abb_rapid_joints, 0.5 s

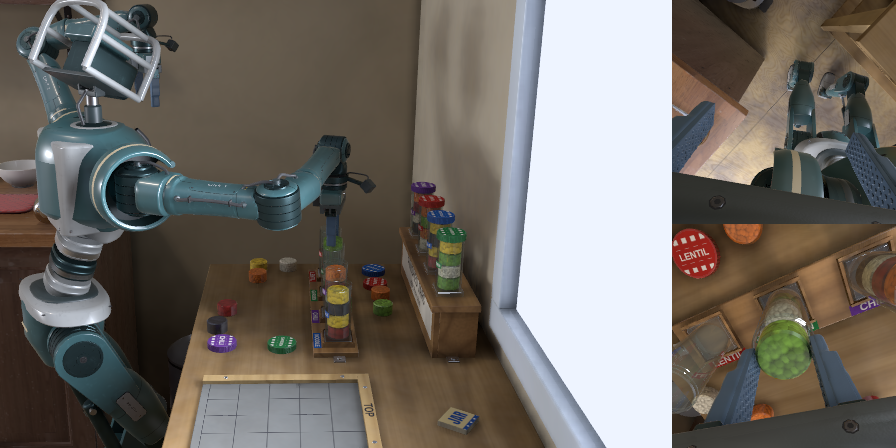R joints 90 55 -81 96 -89 99 -100, 481 -289 157, 1 0 -100, -62 -78 -1, 43. L joints 13 135 32 114 -28 103 -139, 241 258 414, 0 0 -100, 0 -100 0, 110. Torso joints 397. Base. Camera -446 -1796 761, 50 81 -31, 85 -52 2
T_ROB_R: MoveAbsJ [90.4,54.8,-81.0,96.4,-89.0,98.8,-100.0], vmax, fine, tool0;
T_ROB_R: g_MoveTo 42.6;
T_ROB_L: MoveAbsJ [12.9,135.5,32.4,114.2,-28.0,102.8,-139.3], vmax, fine, tool0;
T_ROB_L: g_MoveTo 110.0;
Set_torso [396.6];
Set_base [0.0,0.0,0.0];

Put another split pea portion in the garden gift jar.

T_ROB_R: MoveAbsJ [90.4,54.9,-81.1,96.5,-89.0,98.7,-100.0], vmax, fine, tool0;
T_ROB_R: g_MoveTo 56.6;
